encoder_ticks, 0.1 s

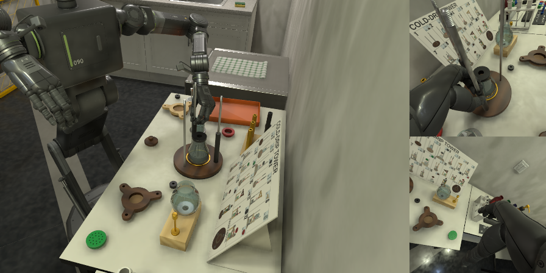R joints 86 68 -51 122 -96 92 -144, 398 -269 409, 0 0 -100, 97 26 0, 96, tips 15 -12 123, 21 106 124, 4 106 125, -13 107 122, -28 104 102. L joints 37 75 -55 124 62 -39 47, 388 220 152, -6 -41 -91, -98 19 -2, 11, tips 16 -37 125, 23 -63 124, 4 -62 122, -10 -40 66, -21 -39 60. Torso joints 382. Base. Camera 1048 -465 803, -52 60 -61, 73 68 4
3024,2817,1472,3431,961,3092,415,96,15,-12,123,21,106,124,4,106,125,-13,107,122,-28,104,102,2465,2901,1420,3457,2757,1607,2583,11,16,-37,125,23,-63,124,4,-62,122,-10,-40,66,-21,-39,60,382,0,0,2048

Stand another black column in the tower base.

3024,2817,1472,3431,961,3092,415,96,15,-12,123,21,106,124,4,106,125,-13,107,122,-28,104,102,2465,2901,1420,3458,2758,1606,2584,19,15,-31,124,23,-67,123,4,-66,121,-10,-40,67,-21,-39,60,382,0,0,2048
